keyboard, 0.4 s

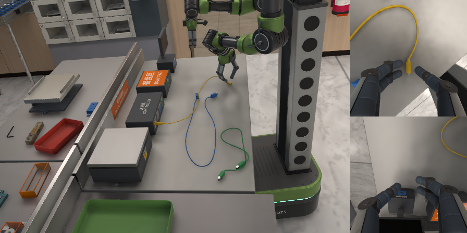R -8 713 1735, -8 100 -1, 2 0 -100, 29, tips 0 -24 145, 12 23 146, -12 23 146. L 152 828 1515, 0 100 0, 91 0 41, 24, tips 0 21 145, 12 -20 146, -12 -20 146. Base. Camera 866, -8 56 82, 99 14 0

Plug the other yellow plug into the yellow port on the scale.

L> d1 f15 x12 thumb 0 -8 0 index 0 7 0 middle 0 6 0
